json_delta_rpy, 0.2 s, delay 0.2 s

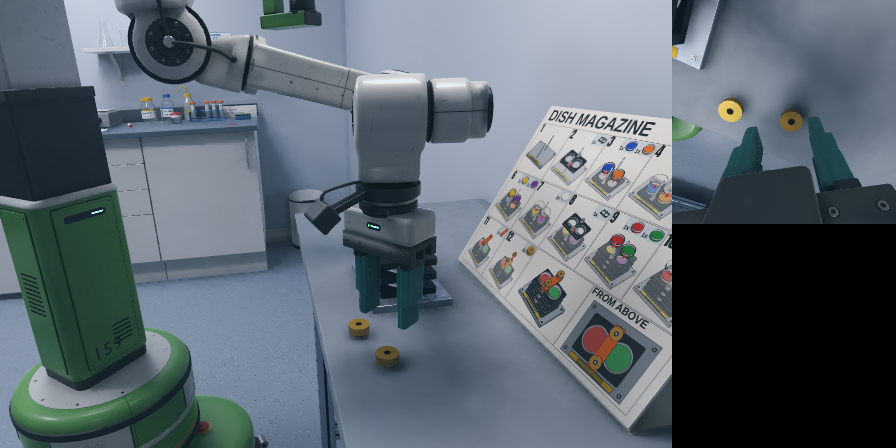R 724 -84 68, -1 0 -100, 97 -24 -1, 46. Base. Camera 922 -525 333, -49 81 -31, 86 50 -4

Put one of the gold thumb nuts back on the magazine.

{"arm": {"position": {"x": 0.9, "y": -0.7, "z": -0.5}, "rotation": {"roll": 0.1, "pitch": 0.3, "yaw": 0.4}}}
